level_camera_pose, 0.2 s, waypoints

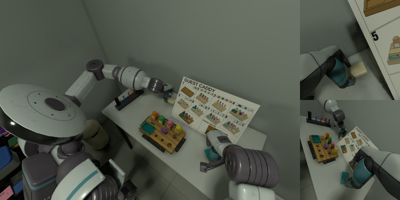R 178 599 212, 0 100 -1, 9 1 100, 32, tips 22 21 153, 21 95 155, 9 54 93. L 37 795 711, 1 100 0, -51 0 -86, 23, tips 21 -27 153, 23 -86 154, 9 -54 86. Camera 1634, -10 74 66, 99 13 0
R545650303500600499509501600032t500500500i500500500m500500500 L509699428501600500449500414023t500500500i500500500m500500500

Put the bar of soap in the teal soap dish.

R544650303500600499509501600033 L506692422502600498433500426008t502475494i504525493m500500497
